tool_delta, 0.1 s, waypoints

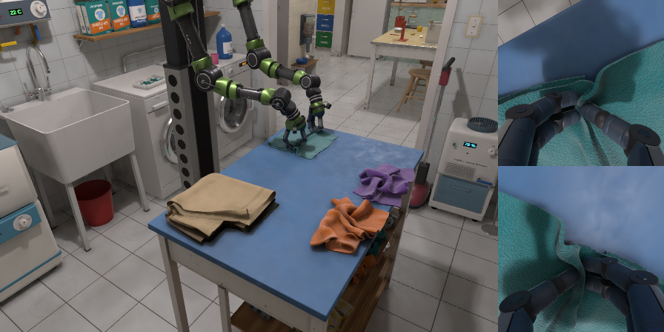R 178 761 1456, -4 100 0, -100 -4 8, 2, tips 0 -9 141, 12 11 144, -12 9 143. L 298 759 1614, -2 100 4, 43 5 -90, 0, tips 0 8 141, 12 -10 144, -12 -7 143. Base. Camera 1638, -2 51 86, 100 3 0

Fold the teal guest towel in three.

R501504496499500500498t500521488i500482492m500484492 L502495498501500500500t500479488i500520490m500515492 B500500500
